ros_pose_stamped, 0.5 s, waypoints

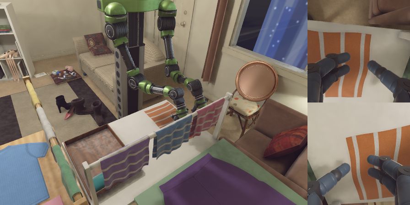R 690 -78 115, 7 -1 -100, -99 8 -7, 28, tips 0 -23 145, 12 22 146, -12 22 146. L 689 95 117, 8 1 -100, 100 1 8, 27, tips 0 23 146, 12 -22 146, -12 -22 146. Base. Camera 1311 -816 1004, -63 50 -59, 60 80 5
right_pose: {position: {x: 0.6901, y: -0.0784, z: 0.1152}, orientation: {x: -0.676, y: 0.736, z: -0.025, w: 0.023}}
right_gripper: {position: 0.0278}
right_thumb: {thumb_x: 0.0000, thumb_y: -0.0230, thumb_z: 0.1454}
right_index: {index_x: 0.0115, index_y: 0.0220, index_z: 0.1462}
right_middle: {middle_x: -0.0115, middle_y: 0.0219, middle_z: 0.1461}
left_pose: {position: {x: 0.6888, y: 0.0952, z: 0.1171}, orientation: {x: 0.704, y: 0.709, z: 0.029, w: 0.025}}
left_gripper: {position: 0.0275}
left_thumb: {thumb_x: 0.0000, thumb_y: 0.0227, thumb_z: 0.1459}
left_index: {index_x: 0.0115, index_y: -0.0220, index_z: 0.1462}
left_middle: {middle_x: -0.0115, middle_y: -0.0216, middle_z: 0.1465}
base: {forward: 0.0000, left: 0.0000, turn_left: 0.000}

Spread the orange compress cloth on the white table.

right_pose: {position: {x: 0.6950, y: -0.0784, z: 0.0518}, orientation: {x: -0.676, y: 0.736, z: -0.019, w: 0.021}}
right_gripper: {position: 0.0280}
right_thumb: {thumb_x: 0.0000, thumb_y: -0.0237, thumb_z: 0.1452}
right_index: {index_x: 0.0115, index_y: 0.0219, index_z: 0.1462}
right_middle: {middle_x: -0.0115, middle_y: 0.0217, middle_z: 0.1462}
left_pose: {position: {x: 0.6946, y: 0.0951, z: 0.0535}, orientation: {x: 0.704, y: 0.709, z: 0.023, w: 0.022}}
left_index: {index_x: 0.0115, index_y: -0.0219, index_z: 0.1463}
left_middle: {middle_x: -0.0115, middle_y: -0.0222, middle_z: 0.1472}
base: {forward: -0.0001, left: -0.0002, turn_left: 0.000}
